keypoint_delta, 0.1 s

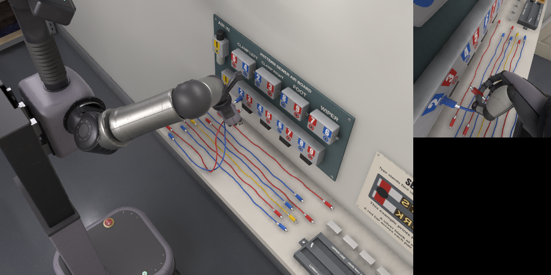R 50 1131 1022, 8 73 68, 43 58 -69, 1, tips 15 29 90, 16 46 93, 5 39 52, -9 36 46. Base. Camera 1269, -3 77 63, 100 4 0

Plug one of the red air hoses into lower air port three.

R504500501498501497494496503t501511494i501489493m500500500r500500500
